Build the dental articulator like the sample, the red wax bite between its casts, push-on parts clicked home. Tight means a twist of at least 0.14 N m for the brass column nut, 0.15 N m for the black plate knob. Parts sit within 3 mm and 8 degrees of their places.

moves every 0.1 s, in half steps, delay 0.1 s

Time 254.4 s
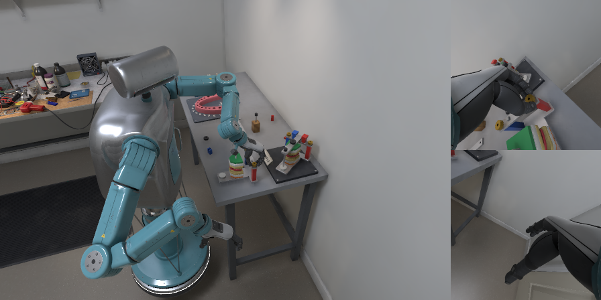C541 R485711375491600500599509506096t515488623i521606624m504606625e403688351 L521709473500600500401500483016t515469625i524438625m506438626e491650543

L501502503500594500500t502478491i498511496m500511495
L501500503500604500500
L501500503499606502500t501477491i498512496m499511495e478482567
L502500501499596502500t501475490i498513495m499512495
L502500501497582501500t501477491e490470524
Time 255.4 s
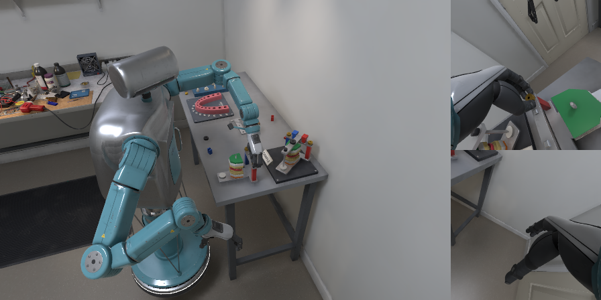C541 R485711375491600500599509506096t515488623i521606624m504606625e403688351 L521709473500600500479500598013t516467624i524439625m506440625e487649559

L502500501499594502500t499488496i498507498m499506498
L503500499500602500500t499488496m499507497
L503500499500606500500t500484494i498509497m499508496
L503500499500608500500i498510496m500509496
L501500498502606501500t499481493i498513496m500511496e510484368
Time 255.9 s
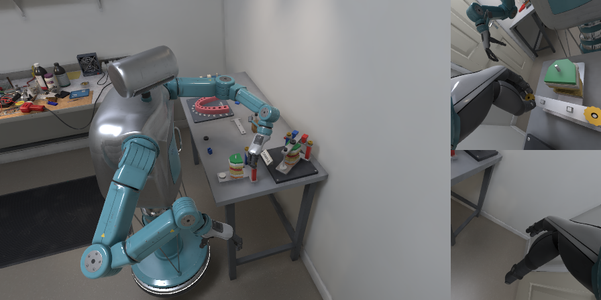C541 R485711376491600500599509506096t515488623i521606624m504606625e403688351 L521710473500600499562500578013t516467623i524438625m505439625e491657538

L501498498502590501500t500479492i498514495m500512495
L501498498503568499500t500477491i498514495
L500498500503540499500t499479492i498513496
Lt499481493i498512496m500510496
Lt499483494i498510497m500509496
